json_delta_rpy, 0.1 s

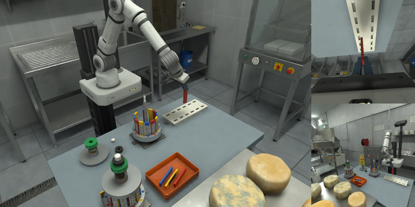R 554 211 193, 2 50 -87, -100 5 0, 7. Base. Camera 1273 -574 777, -66 52 -54, 64 77 -4

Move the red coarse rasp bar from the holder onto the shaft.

{"arm": {"position": {"x": -5.6, "y": -25.3, "z": 9.9}, "grip": 0.00}}
